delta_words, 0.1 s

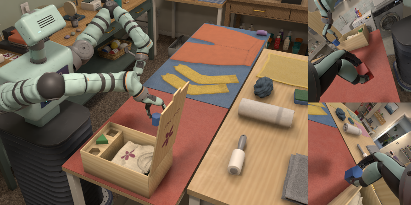R -11 827 1064, 5 100 0, 100 -5 -3, 34, tips 13 15 104, 17 61 105, 4 62 105. L -117 866 1373, -24 97 -6, -6 4 100, 32, tips 13 -15 104, 17 -60 105, 3 -60 105. Base. Camera 1004, -2 58 81, 100 3 0

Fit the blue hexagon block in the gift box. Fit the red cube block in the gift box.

R left 21 up 4 near 9 ccw 3 close 15t501508498i500495499m500497499 L up 7 near 17 cw 2 close 15t499491499i501504500m500503499 B500500500
